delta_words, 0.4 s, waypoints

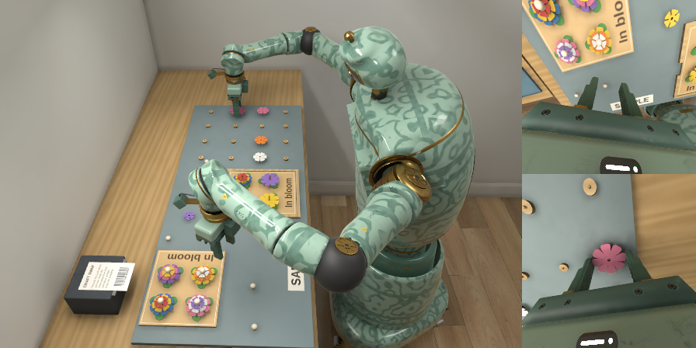R -110 892 1308, 1 100 1, 4 -1 100, 57. L -104 784 593, 3 100 1, 51 -3 86, 39. Base. Camera 924, -2 68 73, 100 2 0

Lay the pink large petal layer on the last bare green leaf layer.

R right 1 up 34 near 25 cw 1 close 4 L right 0 B500500500
